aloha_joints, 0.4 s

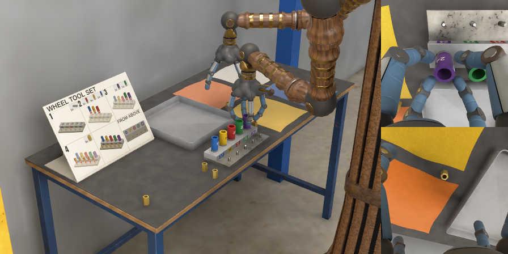R joints 42 51 -82 77 50 -88 -34, 735 -248 135, 0 0 -100, 39 92 0, 195, tips 0 -110 179, 146 0 157, 0 109 179, -146 0 157. L joints -85 22 64 92 -20 -101 -25, 526 -84 86, 0 0 -100, -72 69 0, 54, tips 0 37 179, 37 0 179, 0 -37 179, -37 0 179. Torso joints 602. Base. Camera -614 1698 1166, 55 -69 -47, -78 -63 0
[-1.475, 0.382, 1.116, 1.598, -0.347, -1.759, -0.442, 0.27, 0.000, 0.037, 0.179, 0.037, 0.000, 0.179, 0.000, -0.037, 0.179, -0.037, 0.000, 0.179, 0.728, 0.887, -1.427, 1.344, 0.874, -1.539, -0.592, 1.00, 0.000, -0.110, 0.179, 0.146, 0.000, 0.157, 0.000, 0.109, 0.179, -0.146, 0.000, 0.157, 0.602, 0.000, 0.000, 0.000]

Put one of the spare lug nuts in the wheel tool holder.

[-1.467, 0.394, 1.096, 1.652, -0.359, -1.821, -0.452, 0.28, 0.000, 0.037, 0.179, 0.038, 0.000, 0.179, 0.000, -0.037, 0.178, -0.036, 0.000, 0.179, 0.728, 0.887, -1.427, 1.344, 0.874, -1.539, -0.592, 1.00, 0.000, -0.110, 0.179, 0.146, 0.000, 0.157, 0.000, 0.109, 0.179, -0.146, 0.000, 0.157, 0.602, 0.000, 0.000, 0.000]
